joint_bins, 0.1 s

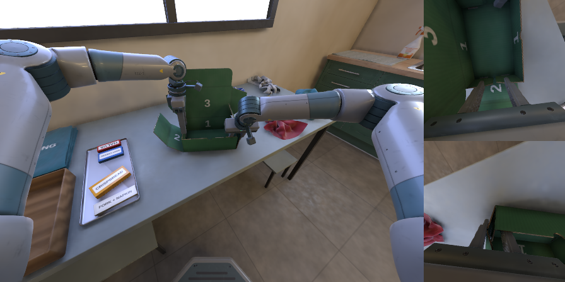R joints 96 33 -101 114 -117 76 -97, 656 -112 41, 47 3 -88, -7 100 0, 34. L joints 108 24 -111 84 -72 79 -29, 678 134 92, 0 0 -100, -99 -10 0, 58. Torso joints 574. Base. Head 0 43. Camera 138 0 504, 73 0 -68, 0 -100 0

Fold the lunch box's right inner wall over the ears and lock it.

132 130 130 133 132 131 129 67 127 128 128 128 127 127 128 116 128 128 128 128 128 128
